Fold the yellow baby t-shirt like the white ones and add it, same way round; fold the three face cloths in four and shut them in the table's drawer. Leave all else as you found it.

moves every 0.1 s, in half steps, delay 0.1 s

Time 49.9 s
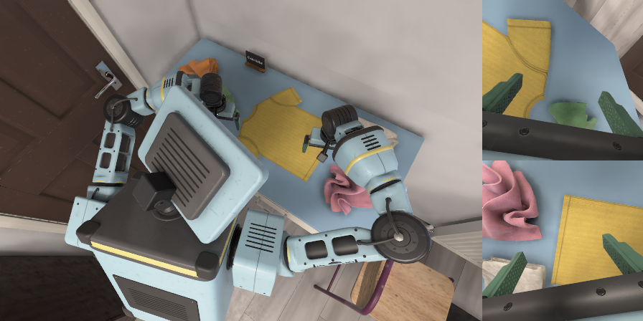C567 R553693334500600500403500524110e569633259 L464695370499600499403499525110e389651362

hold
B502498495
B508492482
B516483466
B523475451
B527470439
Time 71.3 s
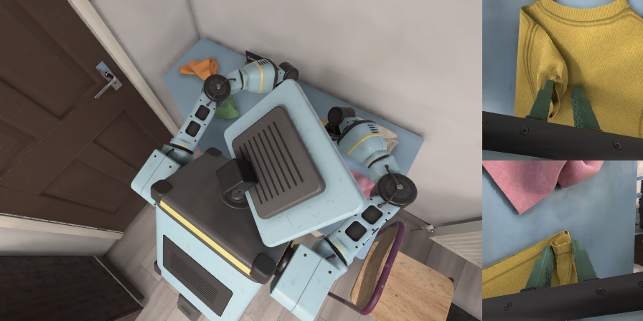C567 R555729341468584456450446433028e593672291 L512729395468584457550554568027e462663388

R500498502
L500498498502500500500
hold
hold
hold
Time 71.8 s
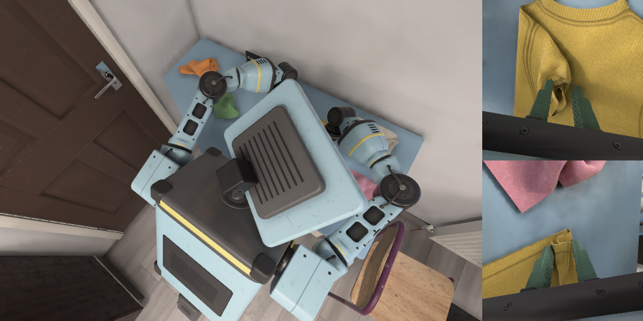C567 R555728341470586459449449431028e593671290 L512728395470587460551550570027e459661389

hold
R504500504504500496500 L507500507504500496500
R507500509507500493500 L511500515507500493500e504488496
R509498513509500493500 L512498519509500493500e504486496
R511498515509500493500 L514496519509500493500
R514496517511500493500 L514496519509500493500
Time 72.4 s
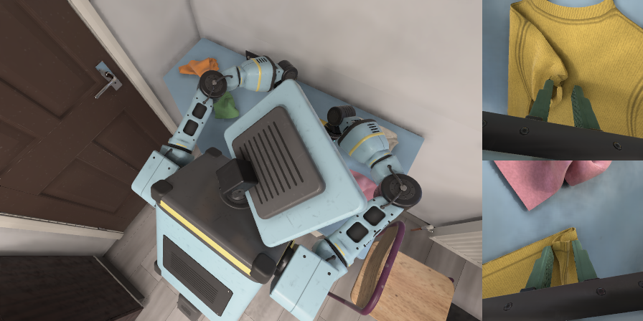C567 R556728343473589464447455428028e594670290 L514728398474590465553544573027e460659388

R514496519509500493500 L514496519509500493500
R516494521509500493500 L516494519509500493500
R516494523509500493500 L516492521509500493500
R518492524511500491500 L516492521513500491500
R518490526515500489500 L518488522515500489500
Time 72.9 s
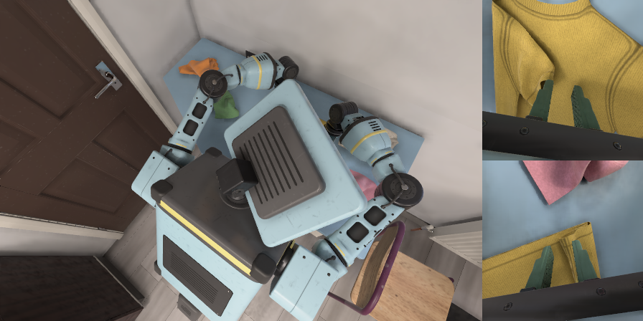C567 R561727349480594472444465425028e593668290 L518727403480594473556534576027e460658388

R521484528515500489500 L518484522515500489500
R525480532515500489500e496476500 L516480525515500491500
R525476536515500489500 L518476524515500489500
R527474538515500489500 L518472526515500489503
R528472540515500489500 L518470526515500489500
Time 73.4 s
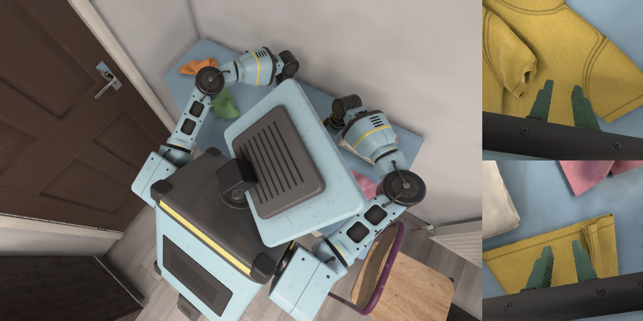C567 R567722357490598485441482421028e592663290 L523721410490599487558517580028e459653387

R532466541515498489500 L521464528515500489500
R532464543515500489500 L521462528515500489500e501476492
R532464541515500489500 L520464526513500491500e501476488
R520478526509500493500 L511476515509500493500
hold
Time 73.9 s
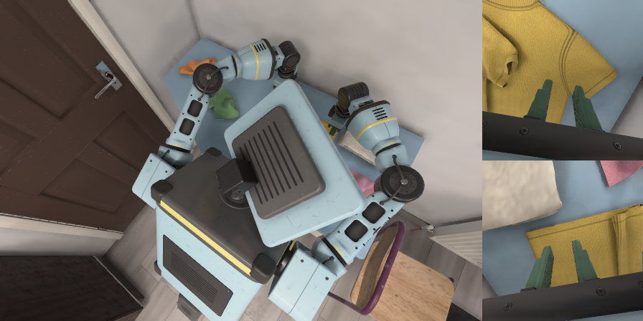C567 R575713368499600499441499419028e590659293 L528712417499600500559501581030e458648386

L500502500500500500500
hold
hold
L500500500 B501500500
B509500500
